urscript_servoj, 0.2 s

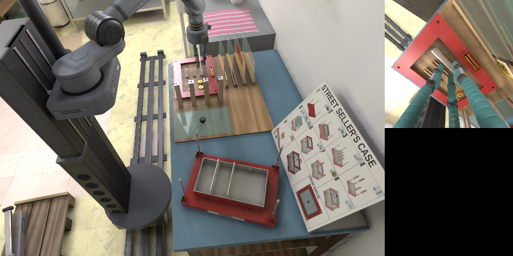R joints -50 10 65 83 -10 38 120, 486 397 72, -1 -1 -100, 100 0 -1, 29. Torso joints 880. Base. Camera 444 -698 875, -3 63 -77, 99 -8 -10
servoj([-0.8737, 0.1709, 1.1371, 1.4415, -0.1681, 0.6641, 2.1025])
rq_move(197)
set_torso([0.880])
set_base([0.000, 0.000, 0.0000])

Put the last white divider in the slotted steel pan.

servoj([-0.8736, 0.1724, 1.1794, 1.4238, -0.1594, 0.6260, 2.1124])
rq_move(255)
